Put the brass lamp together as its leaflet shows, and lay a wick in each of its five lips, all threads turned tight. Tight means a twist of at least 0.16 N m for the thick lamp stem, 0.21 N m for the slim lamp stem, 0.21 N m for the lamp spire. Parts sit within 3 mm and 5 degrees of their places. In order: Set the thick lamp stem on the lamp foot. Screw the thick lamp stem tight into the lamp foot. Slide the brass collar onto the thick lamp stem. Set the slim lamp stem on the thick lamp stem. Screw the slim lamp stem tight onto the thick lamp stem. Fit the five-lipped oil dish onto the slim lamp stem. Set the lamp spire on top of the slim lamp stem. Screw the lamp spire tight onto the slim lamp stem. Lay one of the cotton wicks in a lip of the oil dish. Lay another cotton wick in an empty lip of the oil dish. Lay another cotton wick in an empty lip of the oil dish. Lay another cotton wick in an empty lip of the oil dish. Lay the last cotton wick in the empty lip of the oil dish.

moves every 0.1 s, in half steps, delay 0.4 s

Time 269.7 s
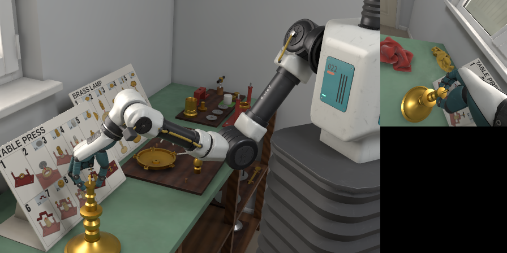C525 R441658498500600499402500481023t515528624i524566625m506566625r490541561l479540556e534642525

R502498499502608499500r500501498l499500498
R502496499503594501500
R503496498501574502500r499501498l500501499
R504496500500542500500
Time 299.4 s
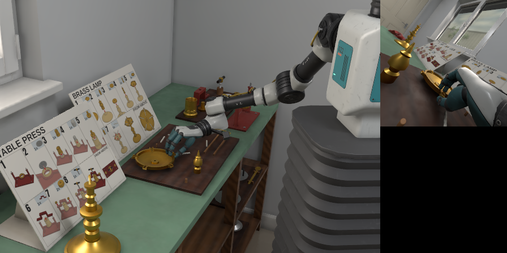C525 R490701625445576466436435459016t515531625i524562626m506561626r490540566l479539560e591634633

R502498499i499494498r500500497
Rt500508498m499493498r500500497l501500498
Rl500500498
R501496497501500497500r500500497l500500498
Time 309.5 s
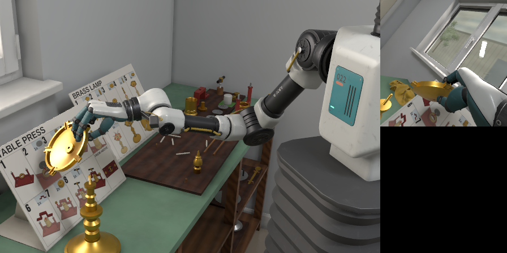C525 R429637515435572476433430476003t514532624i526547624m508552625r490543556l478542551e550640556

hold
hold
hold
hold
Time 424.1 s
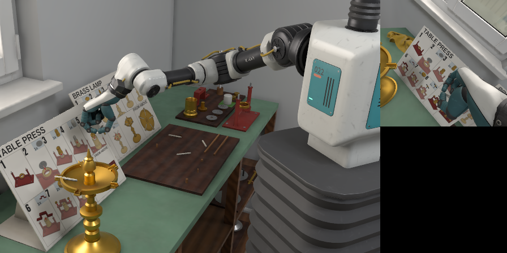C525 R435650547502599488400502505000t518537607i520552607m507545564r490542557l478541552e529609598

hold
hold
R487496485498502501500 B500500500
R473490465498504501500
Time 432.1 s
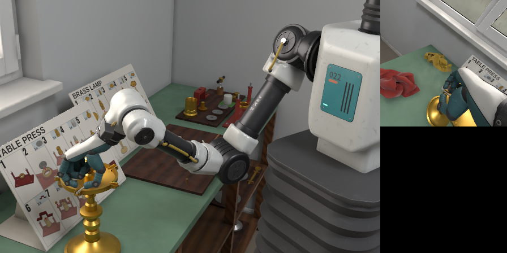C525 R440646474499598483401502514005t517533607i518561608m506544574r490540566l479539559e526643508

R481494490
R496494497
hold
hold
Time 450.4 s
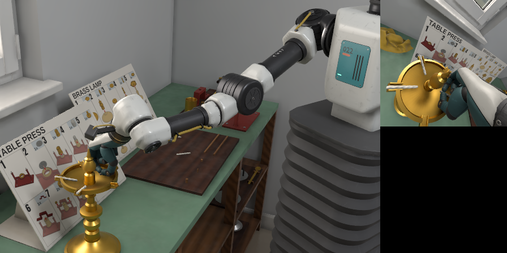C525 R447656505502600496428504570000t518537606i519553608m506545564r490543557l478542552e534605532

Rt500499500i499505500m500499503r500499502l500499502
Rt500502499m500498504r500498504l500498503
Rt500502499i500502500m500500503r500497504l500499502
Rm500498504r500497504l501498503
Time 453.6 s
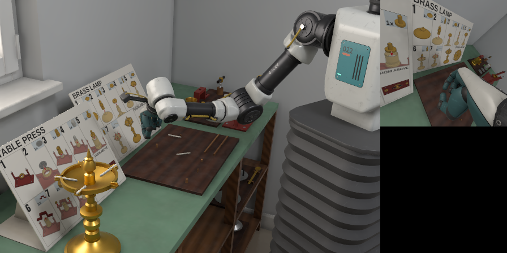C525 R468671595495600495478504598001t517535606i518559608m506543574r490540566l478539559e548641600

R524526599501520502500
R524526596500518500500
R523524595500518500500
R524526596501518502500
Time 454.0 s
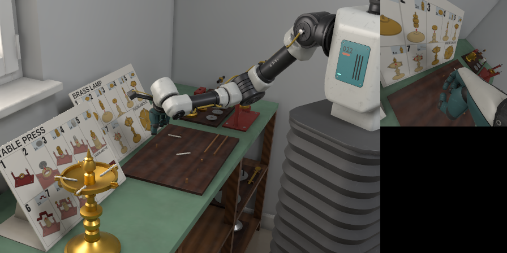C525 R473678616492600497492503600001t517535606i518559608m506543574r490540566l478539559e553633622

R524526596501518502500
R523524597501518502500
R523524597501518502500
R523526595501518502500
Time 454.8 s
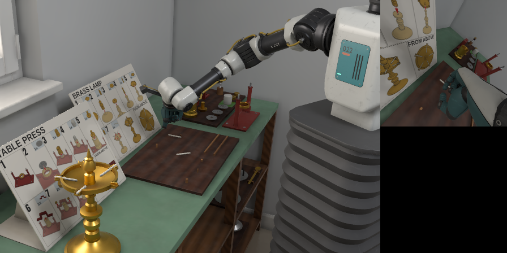C525 R482691659490599499519503598001t517535606i518559608m506543574r490540566l478539559e555607648

R505532509
R502520499
hold
hold
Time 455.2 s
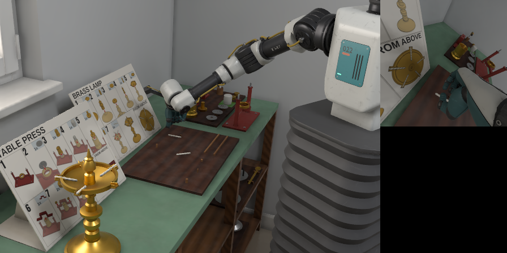C525 R485699674489599500529503596001t517535606i518559608m506543574r490540566l478539559e557612646

hold
hold
hold
R500496496
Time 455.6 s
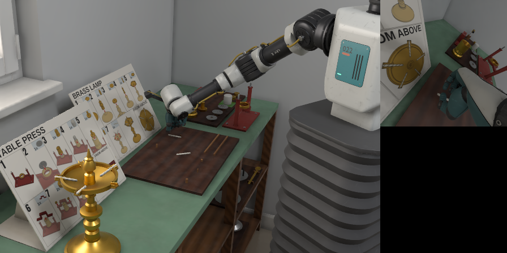C525 R485703675489599500530503595001t517535606i518559608m506543574r490540566l478539559e557618642

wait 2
R503494496
hold
R501496497t500497501i499502500
R501504497
R503512496t500498500
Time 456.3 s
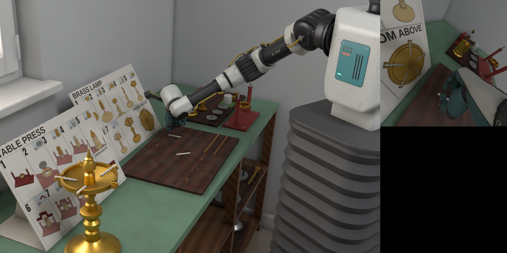C525 R485703675489599501530503595001t517535606i518559608m506543574r490540566l478539559e557619642

R504518495502498499500
R503522494
R503516496
R501506497
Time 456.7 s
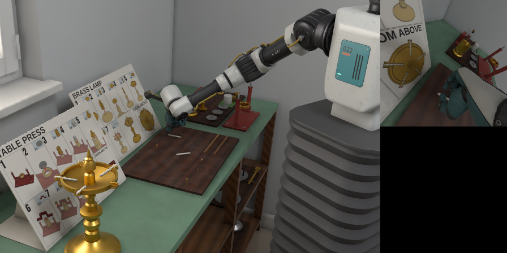C525 R485703674489599501530503595002t517534606i518560608m506543574r490540566l478539559e557619641

hold
hold
hold
Rt500505500i501495500
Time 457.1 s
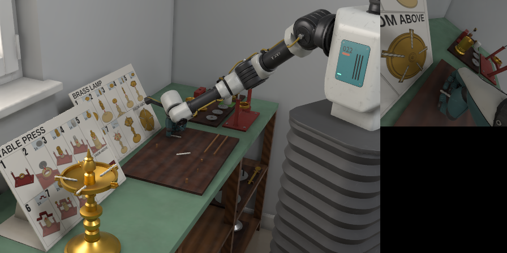C525 R486708674490599501529502596004t517533606i518561608m506543574r490540566l478539559e557624637

hold
Ri501495500
Ri500495500
Ri500495500
Rt500501500i500498500
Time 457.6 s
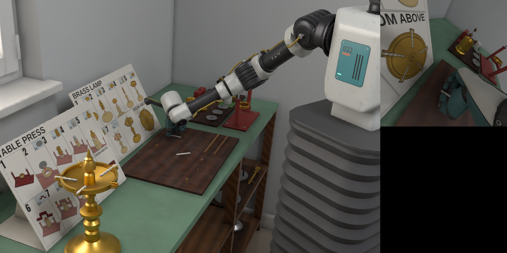C525 R486709674490599501529502596001t517535606i518559608m506543574r490540566l478539559e557625636

Rt500499499i500499499
Rt501501498i501498498m500500497r500500497l501501498
hold
Rt501504498i501496498m500500497r500500497l501500497
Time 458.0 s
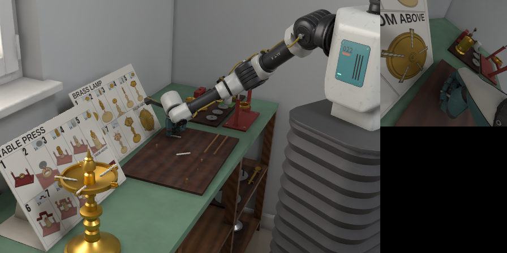C525 R486709674490599501529502596000t517537607i519554608m506543574r490540566l478539559e557625636

Rm500500497r500500497l500500498
Rm500500497r500500497l500500498
Rm500500497r500500497l500500498
R502484499m500500497r500500497l500501498
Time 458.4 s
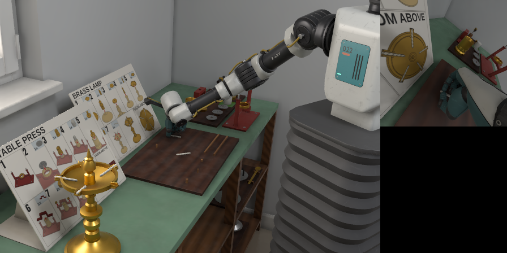C525 R486709674490599501529502596000t518537605i519553607m506543571r490540564l479540557e557625636

R501464497t500503499m500500497r500501498l500501498
R497446486500496500500
R492438465500486500500
R484444440499476498500m500501499r500501499l500501499
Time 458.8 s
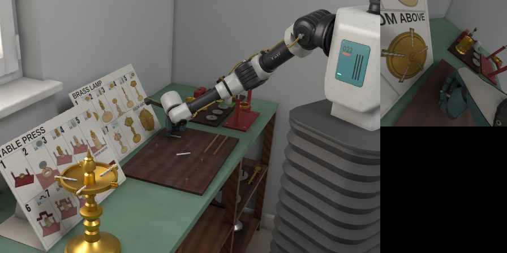C525 R486709674490599501529502596000t518537606i519553608m507543568r490540560l479540555e557625636

R477454419499468498500
R472462406499464498500
R472466406499464498500
R472466406499462498500
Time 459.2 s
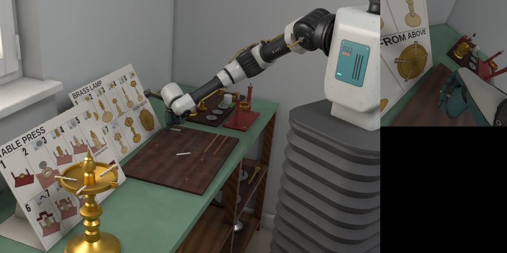C525 R485700671489599501525502597000t518537606i519553608m507543566r490541559l479541553e558615645

R472466406499462498500
R472466406499462498500
R472466406499462498500
R471466404499462498500
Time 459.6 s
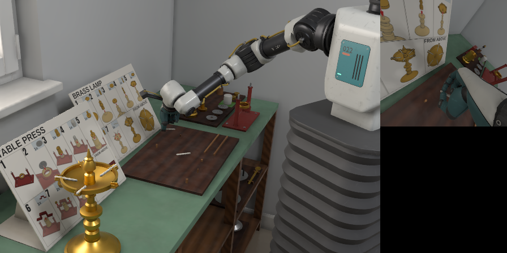C525 R478691650491600498496502600000t518537606i519553608m507544565r490541558l478542552e557611647

R472466406501464497500
R472466406502462499500r499501499
R472468406500462500500
R474468405500462500500
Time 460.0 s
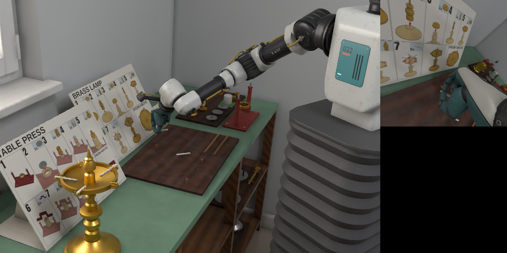C525 R472684629494600495468503595000t518537606i519553608m507544565r490541558l478542552e557617643

R473466403500462500500
R472466406501462497500
R472466406501462497500
R473468407502464499500
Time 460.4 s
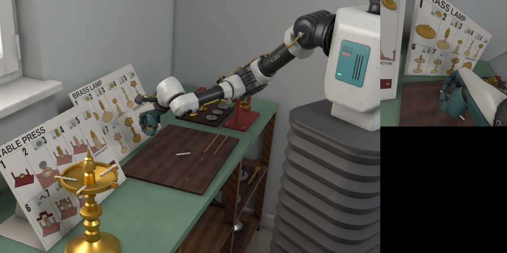C525 R466677609496600494443503582000t518537606i519553608m507544565r490542557l478542552e555628631

R472468406500462500500
R474466405500462500500
R474466405502462499500
R474466405502462499500
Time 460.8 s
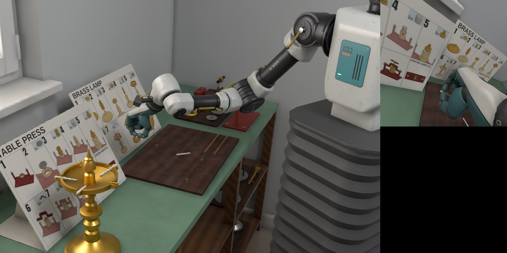C525 R460670589500600494422503563000t518537606i519553608m507544565r490542557l478542552e552637615

R474464405500462500500
R475464406501462502500
R473466407503462501500
R475466406502462499500
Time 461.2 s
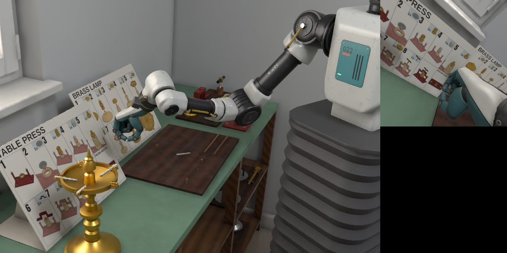C525 R454664568502600495408504539000t518537606i519553608m507544565r490542557l478542552e546640596

R475464406500462500500
R475464406501462502500
R476466408501464502500
R476466408500464500500
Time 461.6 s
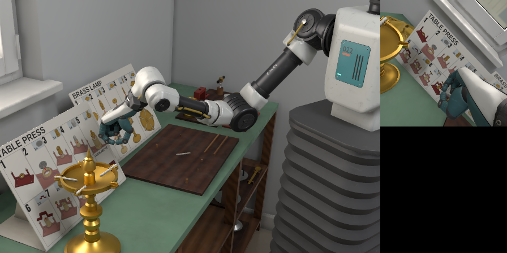C525 R449658551503600497401504514000t518537606i519553608m507544565r490542557l478542552e541638578

R475464406500462500500
R477468410501464502500
R481476417501468502500
R485494437501474502500
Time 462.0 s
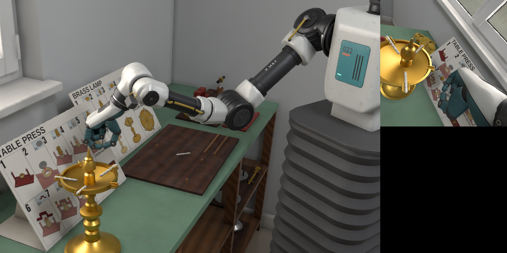C525 R442650528504600499402504483000t518537606i519553608m507544565r490542557l478542552e535629562

R492520461501484502500
R498536485
R503528496
R503514501498500501500
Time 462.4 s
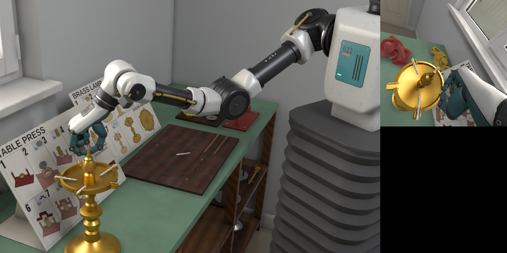C525 R436645509504600502409505458000t518537606i519553608m507544565r490542557l478542552e529616549

hold
hold
hold
hold
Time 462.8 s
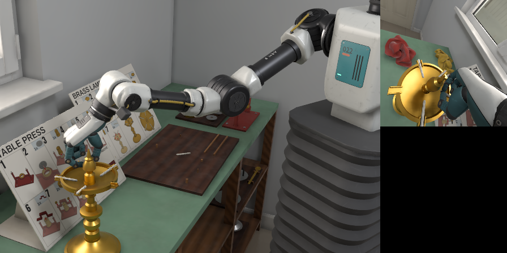C525 R435652506504600502411504454000t518537606i519553608m507544565r490542557l478542552e528612546

hold
R504496503
hold
R505496502
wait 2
R503502498
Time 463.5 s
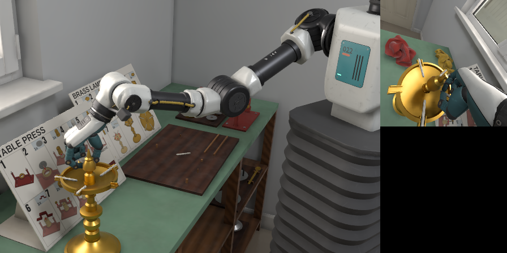C525 R435652506504600502411504454000t518537606i519553608m507544565r490542557l478542552e528613547

R503508498
R503510498
R504510500
R504508500
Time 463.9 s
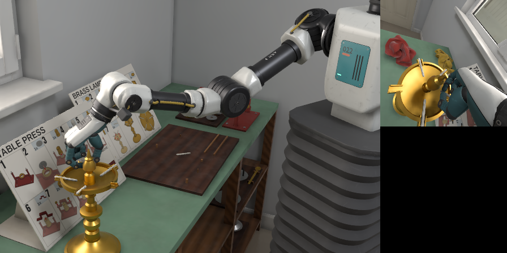C525 R435652506504600502411504454000t518537606i519553608m507544565r490542557l478542552e528613547

R503504501
R503500501
R503498501
hold
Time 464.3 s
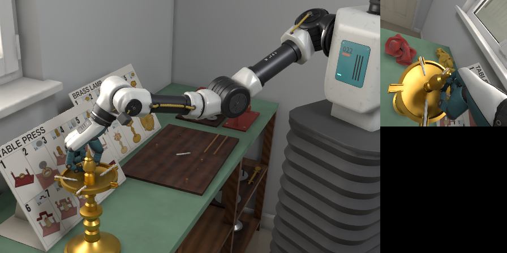C525 R436655506504600502411504454000t518537606i519553608m507544565r490542557l478542552e528614547

hold
hold
Rt500502500i500498499
Rt500499500i500499500
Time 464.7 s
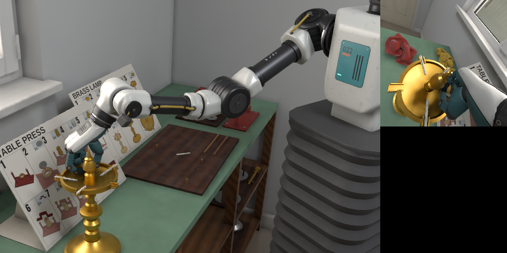C525 R435656506504600502411504454000t518537606i519553608m507544565r490542557l478542552e528614547

Rt500498500i500502500
Rt500497500i500503500
hold
Rt500500501i499504500m500499504r500500502l500498502
Rt500501500m500500506l500499503
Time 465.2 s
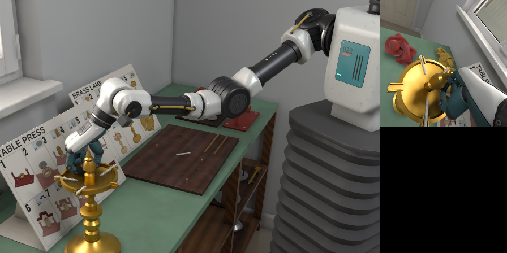C525 R435656506504600502411504454000t518537606i519553608m507544565r490542557l478542552e528614547

Rt500501500m500500506r500498506l501497504
Rm500500505l501498503
Rr500500504l501499503
Rr500500502
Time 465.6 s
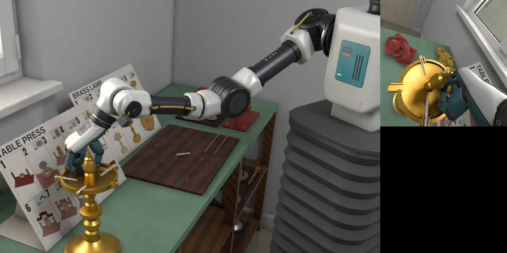C525 R435656506504600502411504454001t518535606i519556608m507544565r490542558l478541553e528614547

Rm500500502r500500502l500500502
R504484500
R504464500r500500502l500500501
R506452510500504500500r500500501
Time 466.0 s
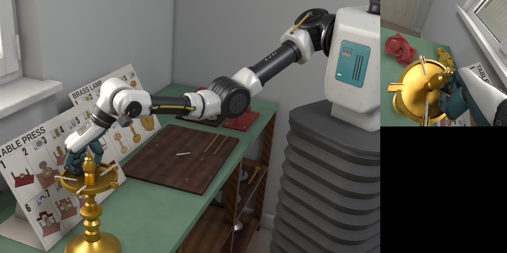C525 R435656506504600502411504454000t518536606i518558608m507543573r490541564l479539558e528614547

R511454533500512500500
R519476558500522500500
R526508579500530500500
R530530591502536499500
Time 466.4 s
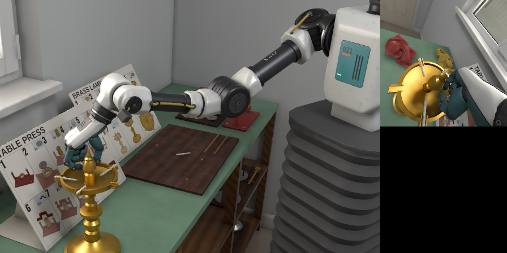C525 R436652506504600502411504454000t518536606i518558608m507543574r490540566l478539559e528613547

R530536593502538499500
R530536593500538500500
R530536593500538500500
R531534595503538501500
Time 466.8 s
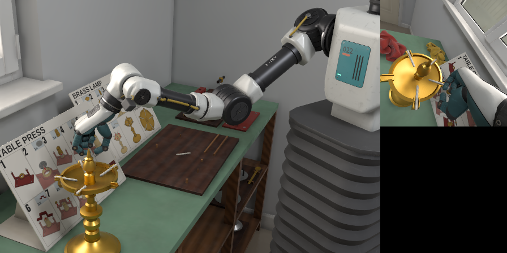C525 R439650520504600501404504471000t518536606i518558608m507543574r490541566l478539559e531622554

R532534594503538501500
R537536594500538500500
R540536595500538500500
R542536596502538499500
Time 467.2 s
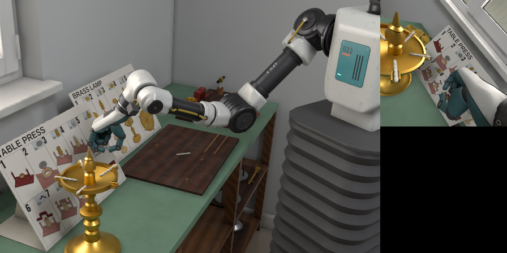C525 R445658540504600500400504500000t518536606i518558608m507543574r490541566l478539559e538634568

R543534593502536499500
R546534594502536499500
R549534592502536499500
R551532591500536500500
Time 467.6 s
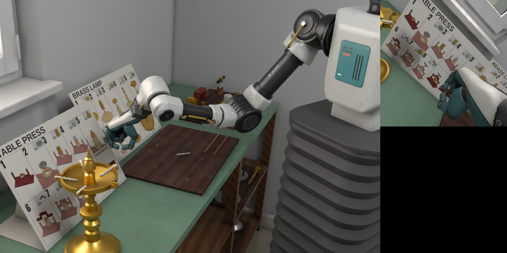C525 R453667561503600499404503528000t518536606i518558608m507543574r490541566l478539559e545641584

R553532590501536502500
R554532587503534501500
R556532588502534499500
R557530585500532500500
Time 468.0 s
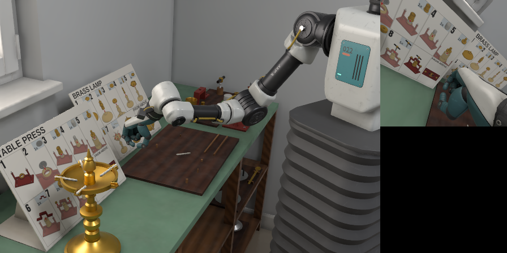C525 R463675581503600499415503553000t518536606i518558608m507543574r490541566l478539559e552643602

R558530587500534500500
R557530585502534499500
R558532587502534499500
R556530583500532500500
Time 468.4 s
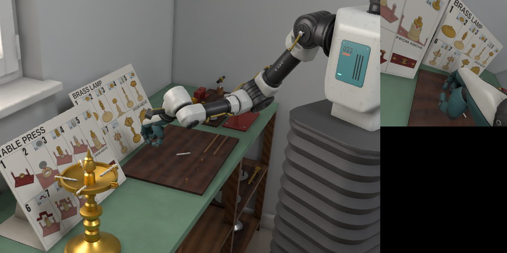C525 R473682599502600499429502570000t518536606i518558608m507543574r490541566l478539559e560639621

R552530581500532500500
R545534568501528497500
R531540547501520497500
R516540525500510500500
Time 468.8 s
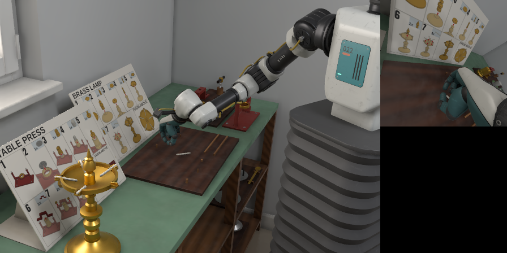C525 R487690620502600499451502587000t518536606i518558608m507543574r490541566l478539559e566627639

R508532509
R502520499
hold
hold
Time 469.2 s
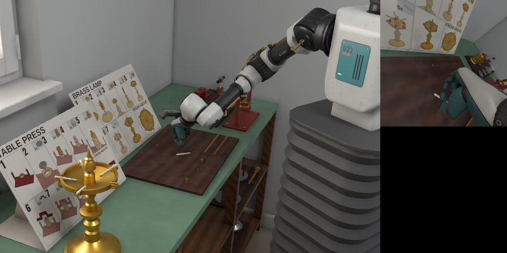C525 R495698634502600498468502595000t518536606i518558608m507543574r490541566l478539559e568619647

hold
hold
hold
hold
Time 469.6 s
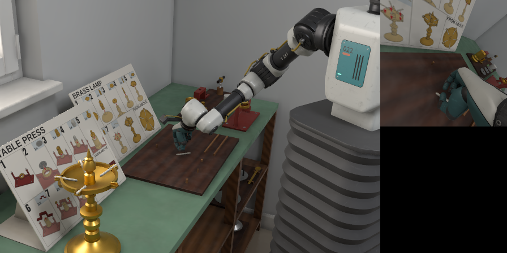C525 R495702634502600498468502595000t518536606i518558608m507543574r490541566l478539559e571624644

R498498497
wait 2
R501496497502502499500
hold
R501502497500500500500t500497500i500503500
R501510497
R502518495
